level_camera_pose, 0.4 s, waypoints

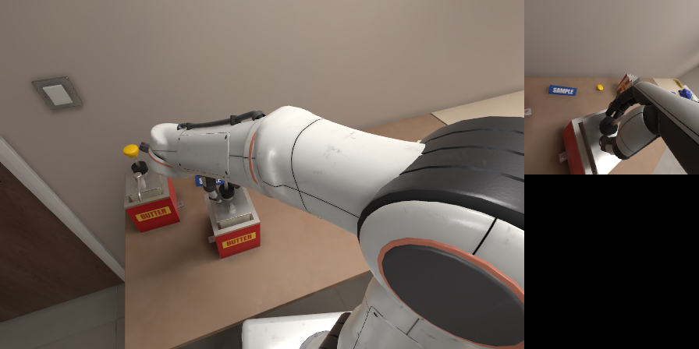R -99 557 462, 1 100 0, 50 0 86, 47, tips 21 32 176, 34 101 178, 9 101 177, -14 57 89, -31 57 80. Base. Head -4 47. Camera 1565, 0 73 68, 100 0 0
R475639365501600500550500586047t500500500i500500500m500500500r500500500l500500500 B500500500 E500500

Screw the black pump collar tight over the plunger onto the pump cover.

R476639365500600501502499600038t500506500i500496500m500496500r500500505l501498504
